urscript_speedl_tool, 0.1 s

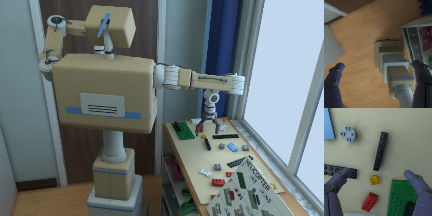R 284 911 1442, 0 100 1, -97 0 -26, 102, tips 0 -60 147, 0 59 147. L -342 675 1637, 0 100 0, 99 0 -13, 126, tips 0 75 146, 0 -74 147. Base. Camera 1857, 1 46 89, 100 -3 0

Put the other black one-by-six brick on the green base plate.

speedl(in_tool([0.041, 0.010, 0.025, 0.01, 0.04, -1.75]), a=5) # right
rq_move(39) # right
set_thumb([0.000, 0.000, 0.000]) # right
set_index([0.000, 0.000, 0.000]) # right
speedl(in_tool([0.000, 0.000, 0.000, 0.00, 0.00, 0.00]), a=5) # left
rq_move(0) # left
set_thumb([0.000, 0.000, 0.000]) # left
set_index([0.000, 0.000, 0.000]) # left
set_base([0.000, 0.000, 0.00])
